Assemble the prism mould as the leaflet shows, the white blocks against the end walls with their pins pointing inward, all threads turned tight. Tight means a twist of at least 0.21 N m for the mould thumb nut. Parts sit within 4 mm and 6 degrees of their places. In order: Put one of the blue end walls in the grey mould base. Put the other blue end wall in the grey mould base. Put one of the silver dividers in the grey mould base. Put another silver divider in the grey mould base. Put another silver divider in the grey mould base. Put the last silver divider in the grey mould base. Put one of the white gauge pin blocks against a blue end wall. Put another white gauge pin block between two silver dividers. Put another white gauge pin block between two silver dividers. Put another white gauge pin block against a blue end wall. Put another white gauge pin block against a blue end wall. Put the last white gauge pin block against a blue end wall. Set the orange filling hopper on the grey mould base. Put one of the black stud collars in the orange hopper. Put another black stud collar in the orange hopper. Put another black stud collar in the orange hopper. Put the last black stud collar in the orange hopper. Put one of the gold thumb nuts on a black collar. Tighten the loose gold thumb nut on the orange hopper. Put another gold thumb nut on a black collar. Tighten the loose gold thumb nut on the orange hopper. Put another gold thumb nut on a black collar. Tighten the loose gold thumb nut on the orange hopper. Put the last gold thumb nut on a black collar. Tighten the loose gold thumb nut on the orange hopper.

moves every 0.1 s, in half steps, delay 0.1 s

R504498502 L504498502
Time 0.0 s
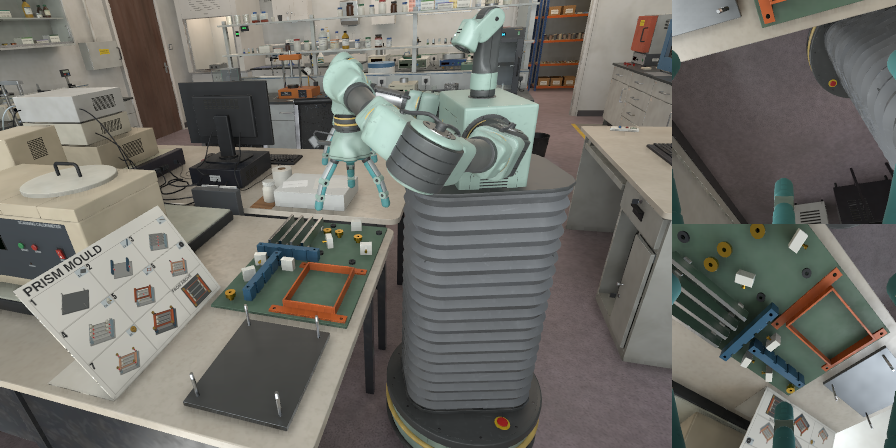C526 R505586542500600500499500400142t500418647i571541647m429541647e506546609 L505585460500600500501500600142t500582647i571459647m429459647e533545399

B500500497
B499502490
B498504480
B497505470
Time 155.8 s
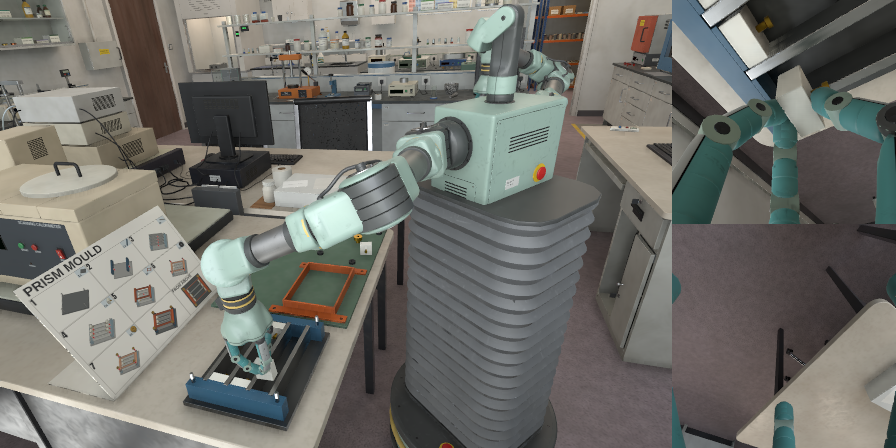C526 R622579597500600500402500521142t500418647i571541647m429541647e684550613 L455646397509600497528500596011t500529646i505498647m495498647e513557391

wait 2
L502504501499500502500
L502512501498500504500
L499514502
L497512501
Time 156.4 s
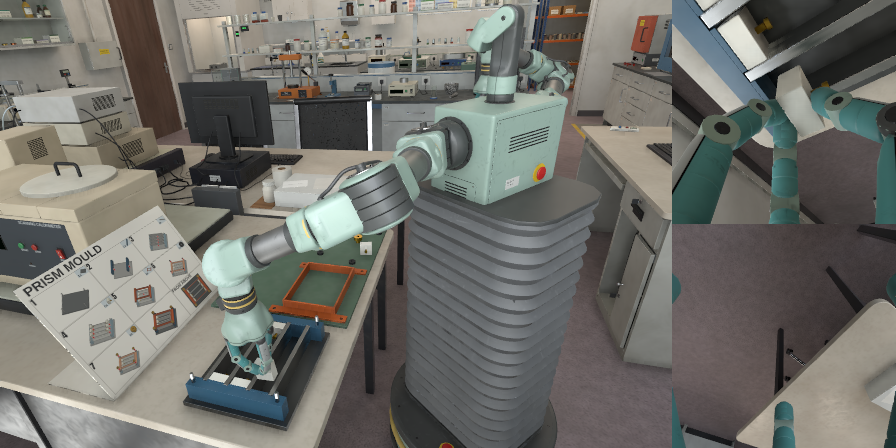C526 R622579597500600500402500521142t500418647i571541647m429541647e684550613 L455647397508600497528501596011t500529646i505498647m495498647e513558391

L497508501500500504500
L502510501503500508500
L508520497504500513500
L511530497505500516500
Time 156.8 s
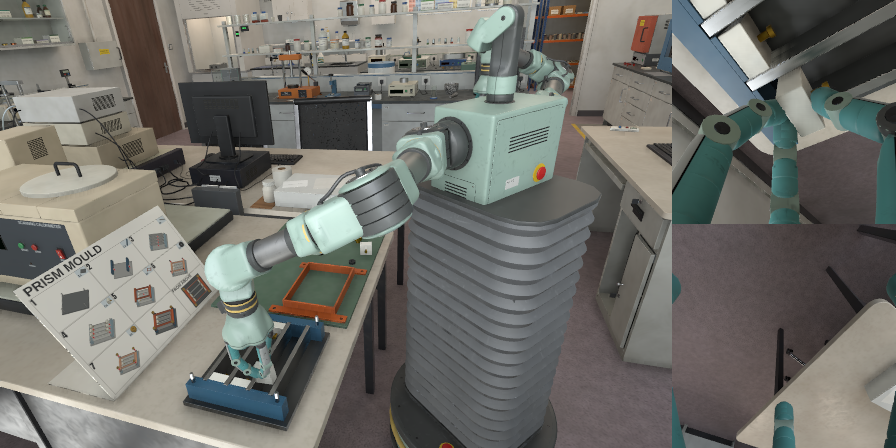C526 R622579597500600500402500521142t500418647i571541647m429541647e684550613 L454650397505600496528502596011t500529646i505498647m495498647e513559391

L511536497
L507538499e512530495
L503530499e498526499
L501520498
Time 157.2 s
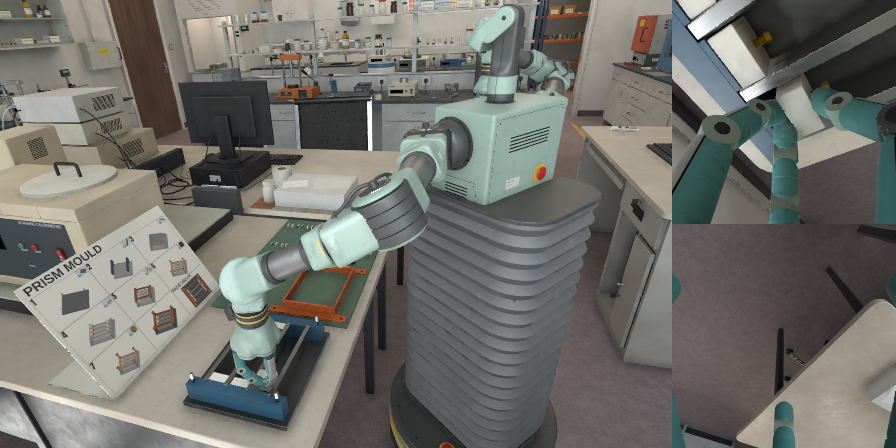C526 R622579597500600500402500521142t500418647i571541647m429541647e684550613 L456656397498600499528502596011t500529646i505498647m495498647e518564389

L501508498
hold
hold
hold
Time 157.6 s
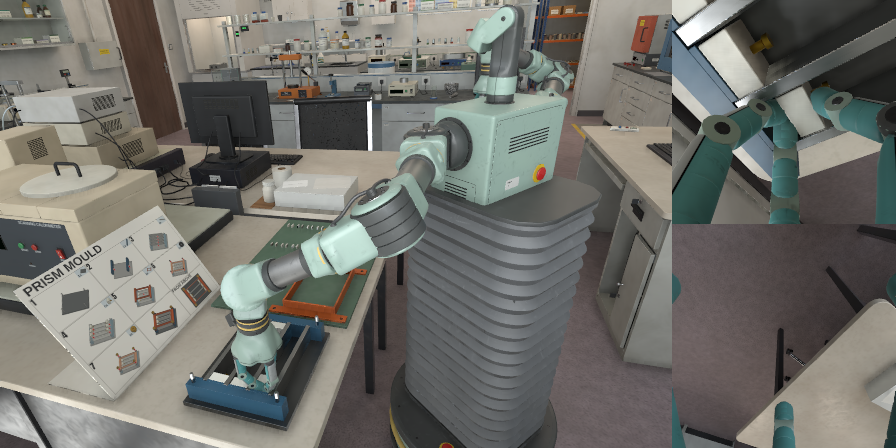C526 R622579597500600500402500521142t500418647i571541647m429541647e683550613 L455659397498600499528502596011t500529646i505498647m495498647e517566389

hold
Lt500506500i503497500m497497500
Lt500509500
Lt500509500i504497500
Li502498500
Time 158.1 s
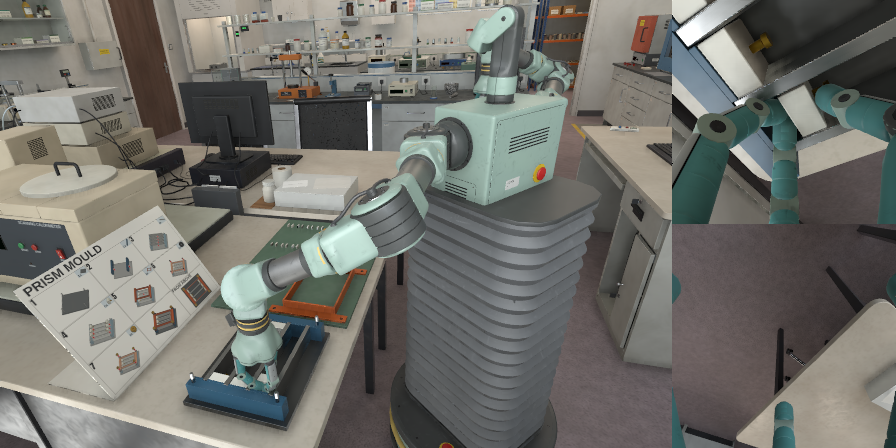C526 R622579597500600500402500521142t500418647i571541647m429541647e683550613 L455659397499600499528502596017t500535646i506497647m494497646e517566389

Lt500499500i503497500m497498501
Lt500496500m494496502
Li502498501m492495503
Li503498502m491495504
Li504498503m491496504
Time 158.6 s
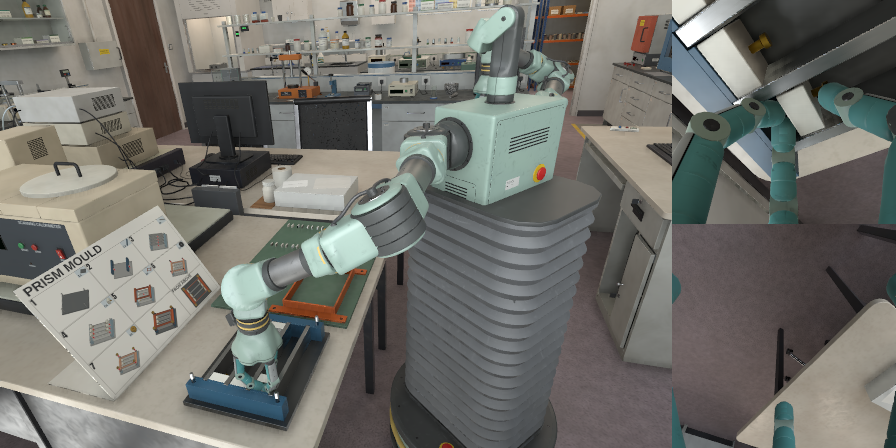C526 R622579597500600500402500521142t500418647i571541647m429541647e684550613 L455658397498600499528502596018t500534646i506495646m493495646e517566389

Li506498503
Li508498503m491498503
Li510498503
Li511499503m491499503
Li512499503m491500503
Li512499504m491501503
Li512500504m491501503
Lm490501503
L504498502487500503500i511499504
L505492503470498505500i510498504
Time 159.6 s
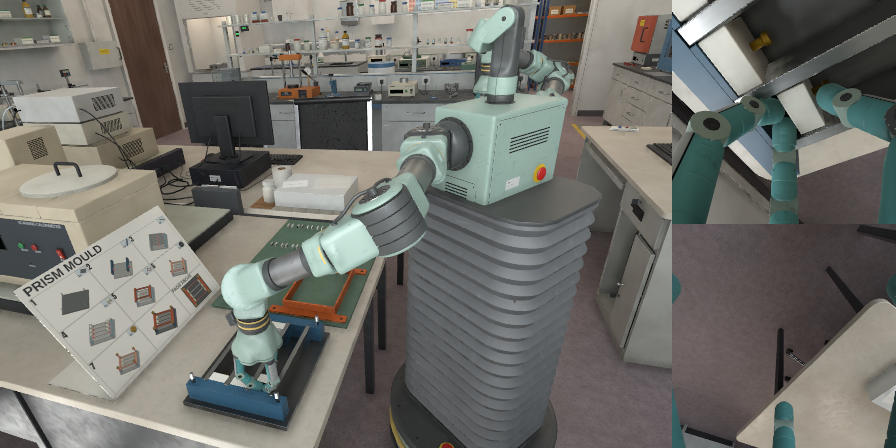C526 R623579597500600500402500521142t500418647i571541647m429541647e683550613 L456658397498600498528502596018t500534646i508497646m492496646e517566389

L507486508452498511500i510496504m489499504e474462511
L507482508443498515500i507495503m490497504e461458518
L503484504447500516500i502495500m493495503e461470518
L499488488462500512500i496497498m497494502
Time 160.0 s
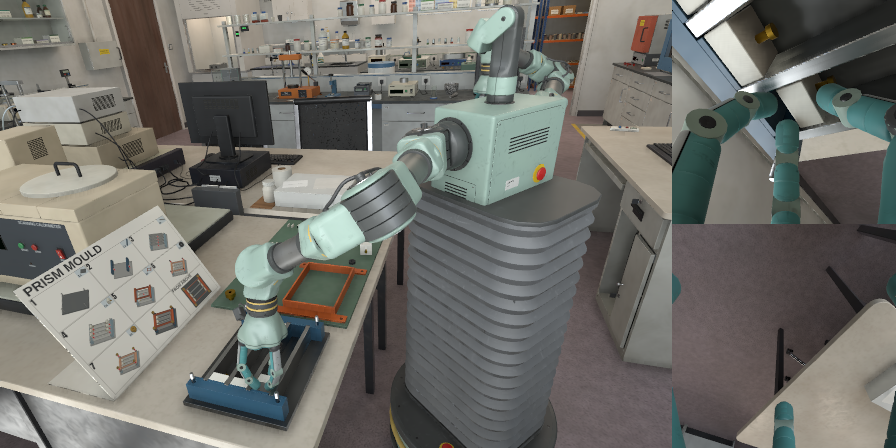C526 R622579597500600500402500521142t500418647i571541647m429541647e683550613 L456656397492595471526530591026t500534646i515493649m488496648e514560390

L495494479478500507500i493501497m503494499
L495498475489500503500i494503498m506500498
L496500478m505503498
L496500482t500499501i499502500m503504499
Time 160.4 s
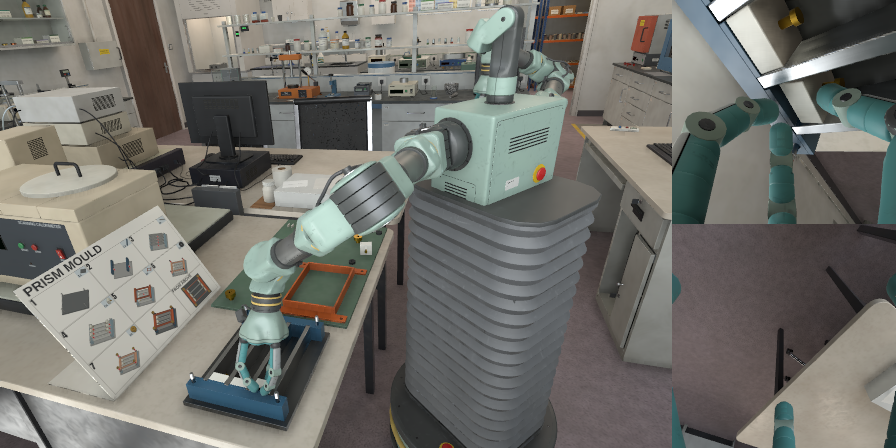C526 R622579597500600500402500521142t500418647i571541647m429541647e683550613 L455655394488590458525544586024t500534646i509493647m489491648e510558392

L499498493m502503499
L503496508t500499500i500501500m502503499
L505496512t500498499m502503499
L506496510m501501500
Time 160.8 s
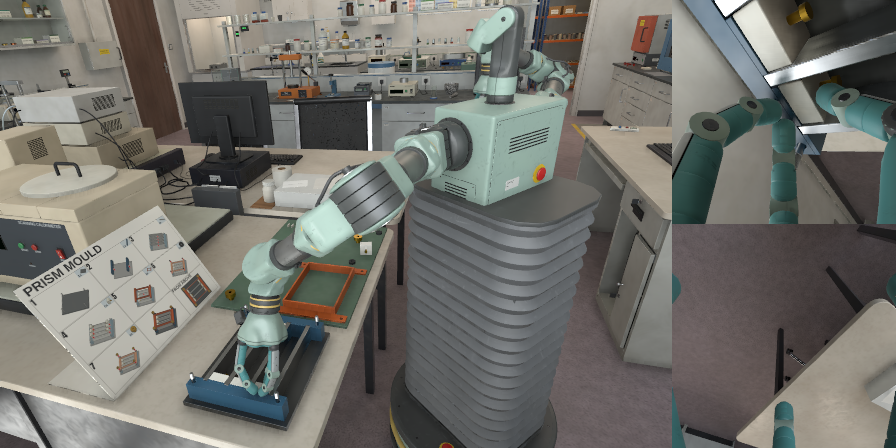C526 R622579597500600500402500521142t500418647i571541647m429541647e684550613 L455655393488590458525544586020t500534646i509495647m491495647e510558392

Lt500501500
Lt500502501m499499500
Lt500503501
hold
L500486504502504501500
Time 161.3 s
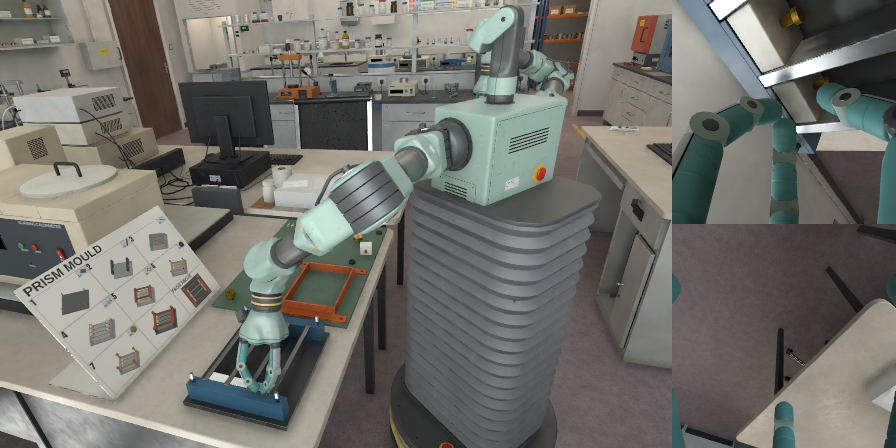C526 R622579597500600500402500521142t500418647i571541647m429541647e683550613 L455655394488590457525544586020t500535647i509495647m491495647e510558393

L498468513502508501500
L492454537503522499500
L483452568505538498500e501472503
L476460595509556496500e489482508
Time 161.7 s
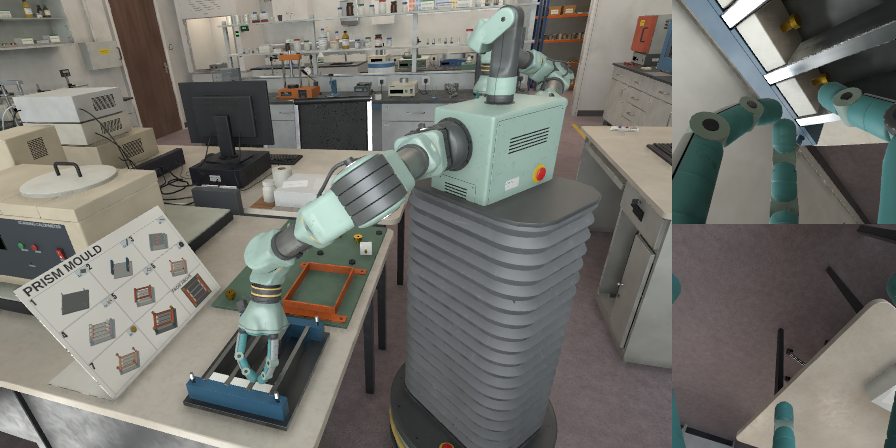C526 R622579597500600500402500521142t500418647i571541647m429541647e683550613 L454650398485590460532543584021t500535647i509495647m491495647e511555392

L472474612510566494500e477490513
L470488620510572494500e466496518
L469498621508572493500e457502523
L467500620509572491500e450506528
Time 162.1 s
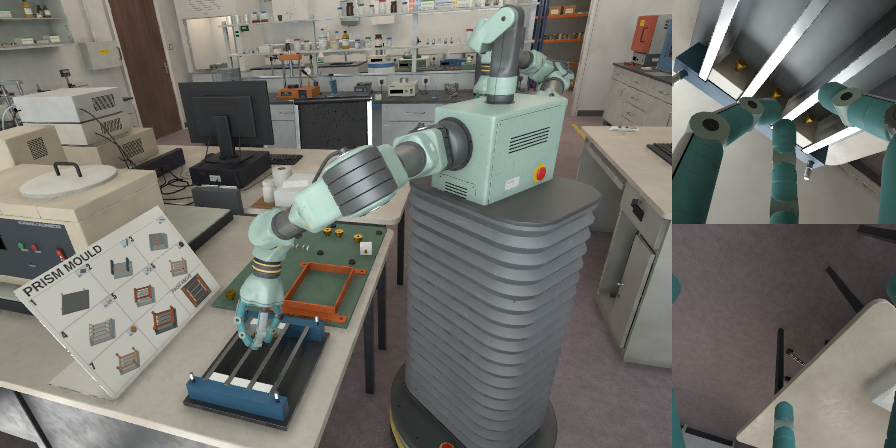C526 R622579597500600500402500521142t500418647i571541647m429541647e683550613 L448646418475593473564537568021t500535647i509495647m491495647e507552394

L467502620507572490500e446510531
L474500621507572490500e444510534
L480502622505572489500e443512536
L491502626504572488500
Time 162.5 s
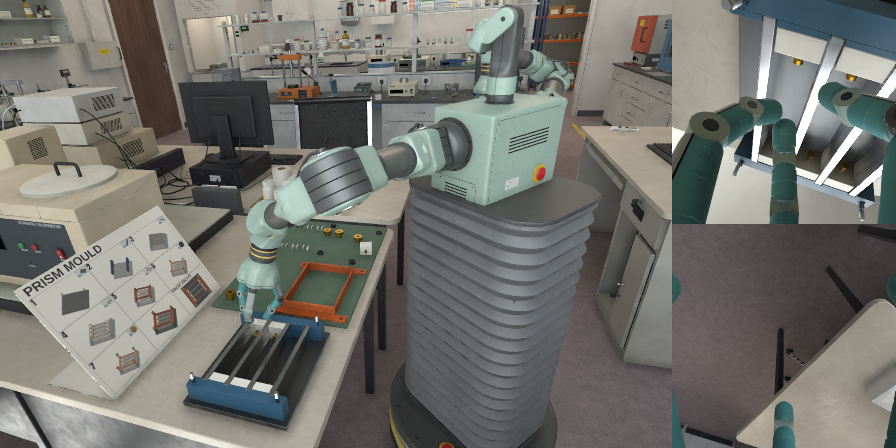C526 R622579597500600500402500521142t500418647i571541647m429541647e684550613 L443647439472595488589530535021t500535647i509495647m491495647e498553399

L503502625503572490500
L521502625501572489500
L535502624501570489500
L551502620499568488500
